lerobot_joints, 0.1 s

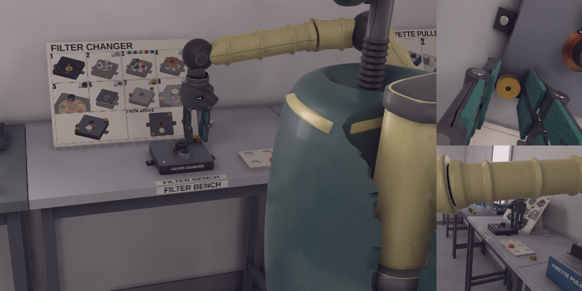R joints 104 33 77 107 99 82 -96, 698 -36 51, 0 0 -100, 21 98 0, 31. Torso joints 479. Base. Camera -641 756 717, 76 -50 -41, -53 -85 4
{"j1.pos": 103.6, "j2.pos": 33.1, "j3.pos": 77.2, "j4.pos": 107.0, "j5.pos": 99.1, "j6.pos": 81.9, "j7.pos": -96.0, "grip.pos": 27, "t1.pos": 478.9, "forward.pos": 0.0, "left.pos": 0.0, "turn_left.pos": 0.0}

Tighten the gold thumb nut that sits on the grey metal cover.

{"j1.pos": 103.2, "j2.pos": 33.3, "j3.pos": 77.6, "j4.pos": 106.9, "j5.pos": 98.9, "j6.pos": 82.1, "j7.pos": -110.6, "grip.pos": 17, "t1.pos": 479.1, "forward.pos": 0.0, "left.pos": 0.0, "turn_left.pos": 0.0}
